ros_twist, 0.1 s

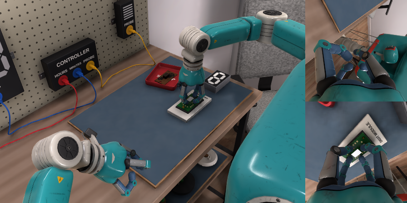R 431 -211 51, 1 0 -100, -100 9 -1, 24, tips 0 -19 123, 23 0 123, 0 19 123, -22 0 123. L 340 160 137, -32 -67 -67, 44 -73 52, 6, tips 0 0 123, 20 0 91, 0 -19 91, -20 0 91. Base. Camera 44 481 696, 48 -60 -64, -80 -60 -3

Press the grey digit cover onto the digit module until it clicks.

right_twist: {linear: {x: 0.003, y: -0.001, z: 0.051}, angular: {x: 0.00, y: 0.00, z: 0.00}}
right_gripper: {position: 0.031}
right_thumb: {thumb_x: 0.000, thumb_y: 0.000, thumb_z: 0.000}
right_index: {index_x: -0.010, index_y: 0.000, index_z: 0.000}
right_middle: {middle_x: 0.000, middle_y: 0.000, middle_z: 0.000}
right_ring: {ring_x: 0.000, ring_y: 0.000, ring_z: 0.000}
left_twist: {linear: {x: 0.000, y: 0.000, z: 0.000}, angular: {x: 0.00, y: 0.00, z: 0.00}}
left_gripper: {position: 0.006}
left_thumb: {thumb_x: 0.000, thumb_y: 0.000, thumb_z: 0.000}
left_index: {index_x: 0.000, index_y: 0.000, index_z: 0.000}
left_middle: {middle_x: 0.000, middle_y: 0.000, middle_z: 0.000}
left_ring: {ring_x: 0.000, ring_y: 0.000, ring_z: 0.000}
cmd_vel: {linear: {x: 0.000, y: 0.000}, angular: {z: 0.00}}
